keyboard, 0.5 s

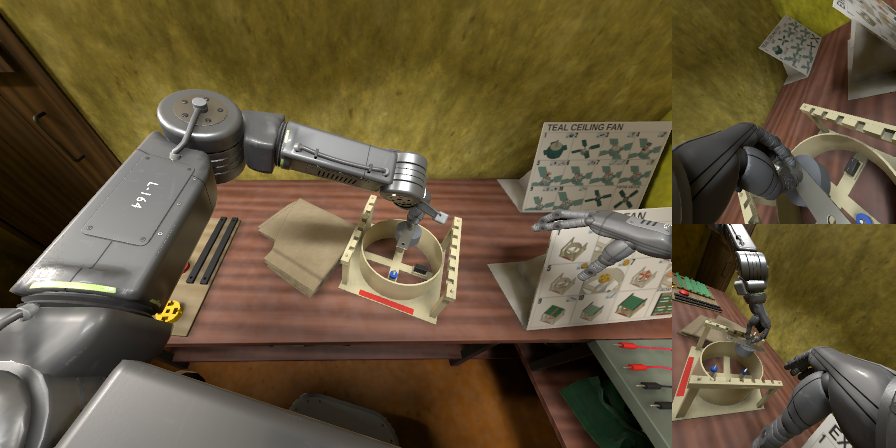R 387 336 233, -25 95 17, -45 -27 85, 81, tips 13 -10 103, 18 89 104, 3 90 105, -11 90 102, -24 88 86. L 179 417 372, -1 100 -1, -64 -1 -77, 7, tips 13 -30 104, 21 -48 105, 5 -50 105, -9 -36 47, -18 -35 43. Base. Head 14 49. Camera 1418, 0 75 66, 100 0 0

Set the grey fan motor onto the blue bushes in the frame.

L> f78 e1 x7
